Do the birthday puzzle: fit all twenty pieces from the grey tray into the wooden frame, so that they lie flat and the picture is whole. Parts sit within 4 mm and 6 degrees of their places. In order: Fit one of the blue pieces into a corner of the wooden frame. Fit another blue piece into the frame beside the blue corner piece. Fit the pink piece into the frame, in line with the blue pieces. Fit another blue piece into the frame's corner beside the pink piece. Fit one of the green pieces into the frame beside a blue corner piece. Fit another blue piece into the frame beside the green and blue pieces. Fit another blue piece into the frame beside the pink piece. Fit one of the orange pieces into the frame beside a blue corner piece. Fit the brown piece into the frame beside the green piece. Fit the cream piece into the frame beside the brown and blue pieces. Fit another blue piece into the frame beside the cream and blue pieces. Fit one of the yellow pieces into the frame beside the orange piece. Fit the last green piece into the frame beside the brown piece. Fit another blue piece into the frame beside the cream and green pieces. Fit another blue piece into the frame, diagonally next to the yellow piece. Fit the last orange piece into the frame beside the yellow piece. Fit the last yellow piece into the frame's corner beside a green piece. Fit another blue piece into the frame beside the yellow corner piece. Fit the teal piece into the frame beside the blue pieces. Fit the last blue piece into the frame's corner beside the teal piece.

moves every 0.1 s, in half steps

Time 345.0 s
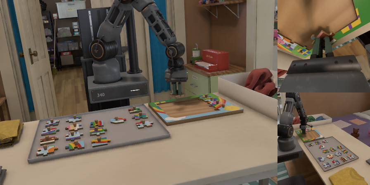C516 R538596567501600502405500532011e489480596

R593506522500540500500
R581510519500530500500
R564512517499522499500
R543516510499514499500
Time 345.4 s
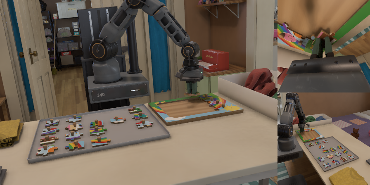C516 R554598570501600501414500551011e498486598

R526516508
R511512505
hold
hold
hold
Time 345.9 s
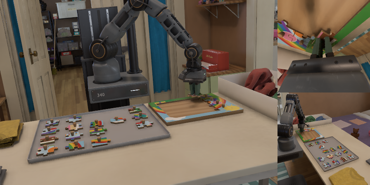C516 R557600571501600502415500552011e501489597

hold
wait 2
R499512501500496500500
R497522503500492500500
R499522504
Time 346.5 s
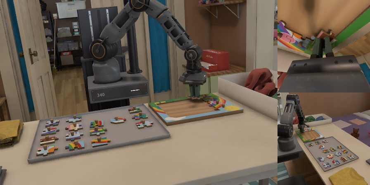C516 R556603571501600502413500549011e502490597

R500518503
R500514503
R499510501
R499508501
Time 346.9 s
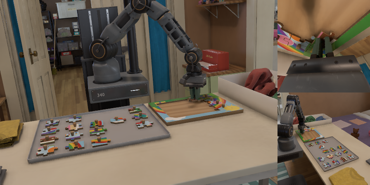C516 R556605571501600502413500549011e503491596

R500508503
R500506503
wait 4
R500500503500500500516
hold
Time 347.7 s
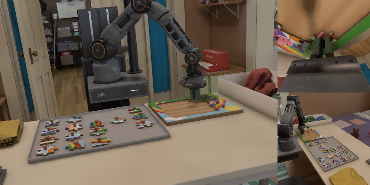C516 R557606571501600502413500549011e504492596

hold
R497502503
hold
hold
